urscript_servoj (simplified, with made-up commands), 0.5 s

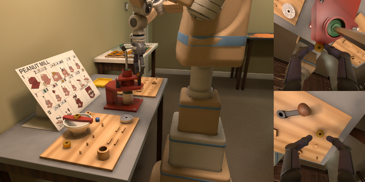R joints 95 40 -131 86 -51 5 -154, 407 -368 65, 1 0 -100, 35 -94 0, 39, tips 0 -28 146, 0 28 147. L joints 116 -13 -120 102 -50 17 -31, 298 12 186, 0 -1 -100, 56 -83 1, 26, tips 0 21 146, 0 -21 147. Torso joints 523. Base. Camera 65 969 478, 23 -90 -37, -97 -24 -2
right: servoj([1.6518, 0.6958, -2.2848, 1.5033, -0.8922, 0.0840, -2.6794])
right: rq_move(175)
right: set_thumb([0.000, -0.028, 0.146])
right: set_index([0.000, 0.028, 0.147])
left: servoj([2.0320, -0.2308, -2.0932, 1.7857, -0.8705, 0.2912, -0.5352])
left: rq_move(203)
left: set_thumb([0.000, 0.021, 0.146])
left: set_index([0.000, -0.021, 0.147])
set_torso([0.523])
set_base([0.000, 0.000, 0.0000])

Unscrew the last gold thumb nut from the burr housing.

right: set_index([0.000, 0.029, 0.147])
left: servoj([1.9446, -0.1961, -1.9962, 1.7598, -1.0210, 0.2486, 0.1284])
left: rq_move(243)
left: set_thumb([0.000, 0.006, 0.141])
left: set_index([0.000, 0.001, 0.138])
set_base([0.000, 0.000, -0.0004])
